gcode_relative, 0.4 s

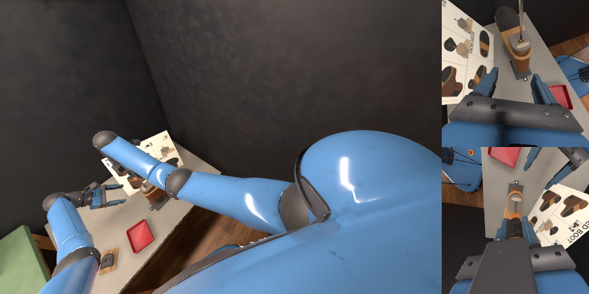R 615 127 376, 0 0 -100, 74 67 0, 30. L 626 241 252, 9 -72 -69, -97 9 -22, 70. Base. Camera 96 -40 986, 56 -33 -76, -51 -86 0

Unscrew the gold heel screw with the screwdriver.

T1 G91 G1 X0.5 Y1.5 Z0.0 A0.0 B-0.1 C-50.4 S0.0
